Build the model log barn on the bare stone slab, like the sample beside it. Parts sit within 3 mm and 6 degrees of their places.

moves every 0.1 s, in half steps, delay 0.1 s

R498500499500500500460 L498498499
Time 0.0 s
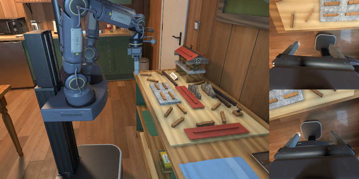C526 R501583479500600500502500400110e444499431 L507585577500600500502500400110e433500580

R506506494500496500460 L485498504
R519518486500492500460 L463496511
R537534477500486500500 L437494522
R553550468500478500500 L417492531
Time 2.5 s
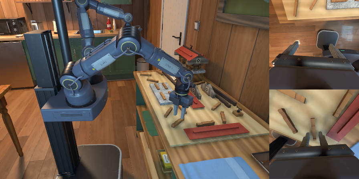C526 R556636447500600500569500428032e493534429 L487583585500600500502500400110e412500579

hold
hold
R497496498 L496498499
hold
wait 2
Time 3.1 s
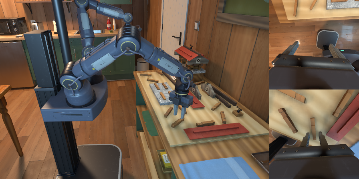C526 R556636447500600500569500428032e493533429 L486583585500600500502500400110e412500578

R497502501
R499512502
R498522503
R499534502 L498498499
R497540501
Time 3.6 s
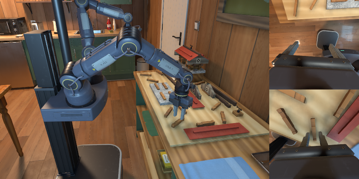C526 R556639447500600500569500428032e495536429 L487583585500600500502500400110e412500578

R497536501
R498526499
R498514499
hold
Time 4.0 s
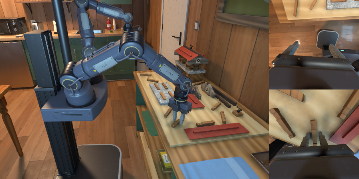C526 R556647447500600500569500428032e497539430 L487583585500600500502500400110e412500578

hold
R500498500500498500468
hold
hold
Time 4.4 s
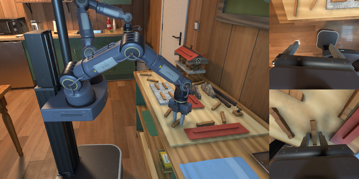C526 R556647447500600500570500428032e497539430 L487583585500600500502500400110e412500578

hold
hold
hold
R497496501
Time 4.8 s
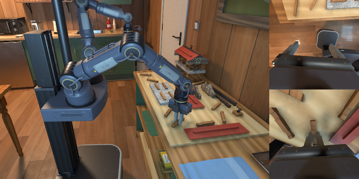C526 R556647447500600500570500428015e497539430 L487583585500600500502500400110e412500578

R497478501
R497458505500502500500
R498446528501508498500
R496450555500516500500
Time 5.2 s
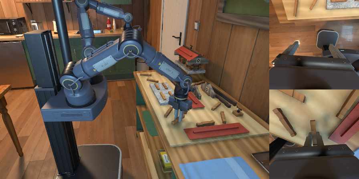C526 R556640450500600500568500427015e495535431 L486583584500600500502500400110e412500578

R494466580500524500500
R494484598500528500500
R492494608500532500500
R492496613500532500500
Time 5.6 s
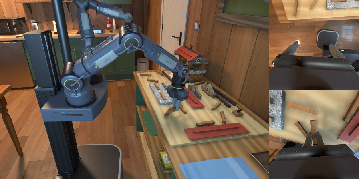C526 R555635469500600500552500415015e495532443 L487583585500600500502500400110e412500578

R493498611500532500500
R493500611500532500500
R494500598501528498500
R495498583501524498500
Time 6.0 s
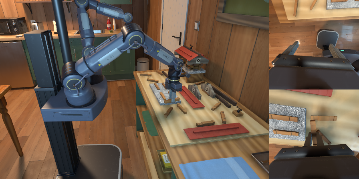C526 R554635492500600500532500405015e496534458 L487583585500600500502500400110e412500578

R496500567502520501500
R496500553502516501500
R496502538501512498500
R497500529501508498500
